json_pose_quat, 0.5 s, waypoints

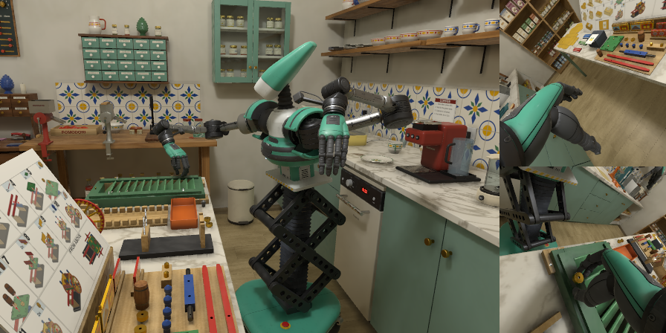R 462 -201 927, -1 1 -100, -45 89 1, 29, tips 16 26 125, 24 71 126, 7 70 126, -10 40 66, -21 39 60. L 234 567 1131, 1 0 -100, -57 -82 -1, 96, tips 15 12 123, 21 -106 124, 4 -106 125, -13 -107 122, -28 -104 102. Base. Camera 780 1340 1366, -38 -89 -25, -92 39 2
{"right": {"position": [0.462, -0.201, 0.927], "rotation": [0.003, 0.232, -0.973, -0.005], "gripper": 0.029, "thumb": [0.016, 0.026, 0.125], "index": [0.024, 0.071, 0.126], "middle": [0.007, 0.070, 0.126], "ring": [-0.010, 0.040, 0.066], "little": [-0.021, 0.039, 0.060]}, "left": {"position": [0.234, 0.567, 1.131], "rotation": [0.001, -0.955, 0.297, -0.007], "gripper": 0.096, "thumb": [0.015, 0.012, 0.123], "index": [0.021, -0.106, 0.124], "middle": [0.004, -0.106, 0.125], "ring": [-0.013, -0.107, 0.122], "little": [-0.028, -0.104, 0.102]}, "base": [0.000, 0.000, 0.000]}

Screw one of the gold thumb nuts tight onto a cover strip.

{"right": {"position": [0.453, -0.195, 0.927], "rotation": [0.002, 0.230, -0.973, -0.003], "gripper": 0.027, "thumb": [0.015, 0.026, 0.125], "index": [0.023, 0.068, 0.125], "middle": [0.006, 0.068, 0.125]}, "left": {"position": [0.235, 0.567, 1.130], "rotation": [0.001, -0.955, 0.297, -0.006]}}
